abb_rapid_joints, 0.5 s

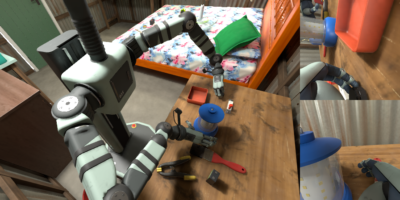R joints 82 39 66 124 -4 59 -19, 490 0 821, 30 76 -58, 93 -37 0, 81, tips 13 -31 89, 18 110 90, 3 110 90, -10 111 88. L joints 115 31 -10 77 -49 -25 -110, 566 304 780, 50 -3 -87, 6 100 0, 24, tips 13 -20 105, 20 -55 105, 4 -58 105, -8 -36 47. Torso joints 635. Base. Camera 433 -351 1398, -31 59 -75, 93 36 -10
T_ROB_R: MoveAbsJ [82.1,38.9,65.6,123.5,-3.7,58.7,-18.9], vmax, fine, tool0;
T_ROB_R: g_MoveTo 80.6;
T_ROB_R: Set_thumb [12.6,-31.5,88.9];
T_ROB_R: Set_index [17.8,110.0,89.6];
T_ROB_R: Set_middle [3.4,110.4,90.4];
T_ROB_R: Set_ring [-10.1,110.7,88.2];
T_ROB_L: MoveAbsJ [114.6,30.6,-10.3,77.3,-49.3,-24.8,-110.2], vmax, fine, tool0;
T_ROB_L: g_MoveTo 24.2;
T_ROB_L: Set_thumb [12.8,-19.6,104.5];
T_ROB_L: Set_index [20.0,-55.1,105.4];
T_ROB_L: Set_middle [4.5,-57.8,105.1];
T_ROB_L: Set_ring [-8.3,-36.0,46.5];
Set_torso [634.8];
Set_base [0.0,0.0,0.0];

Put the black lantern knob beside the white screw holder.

T_ROB_R: MoveAbsJ [82.1,39.0,65.6,123.6,-3.7,58.7,-19.0], vmax, fine, tool0;
T_ROB_R: Set_thumb [12.7,-31.7,88.7];
T_ROB_R: Set_index [17.8,110.1,89.6];
T_ROB_R: Set_ring [-10.0,110.5,88.6];
T_ROB_L: MoveAbsJ [113.6,30.3,-10.0,76.6,-49.0,-24.9,-110.0], vmax, fine, tool0;
T_ROB_L: g_MoveTo 8.9;
T_ROB_L: Set_thumb [13.8,-39.5,98.6];
T_ROB_L: Set_index [18.7,-47.1,102.9];
T_ROB_L: Set_middle [5.5,-47.7,101.0];
T_ROB_L: Set_ring [-8.3,-35.3,47.2];
Set_base [0.1,-0.1,0.0];
